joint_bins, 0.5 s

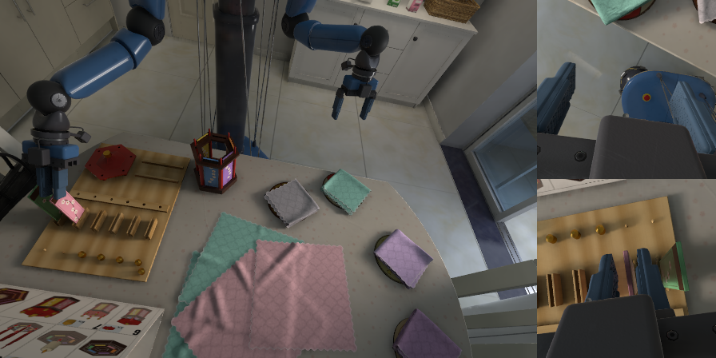R joints 36 12 77 17 -52 -27, 566 -500 166, 62 -16 -77, -25 -97 0, 22. L joints 29 -14 126 7 -99 -27, 365 339 243, 26 0 -97, 0 -100 0, 94. Torso joints 816. Base. Camera 965 -120 768, -55 22 -81, 16 98 15

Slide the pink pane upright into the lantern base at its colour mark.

128 129 127 128 128 128 0 128 128 128 128 128 128 255 128 128 128 128
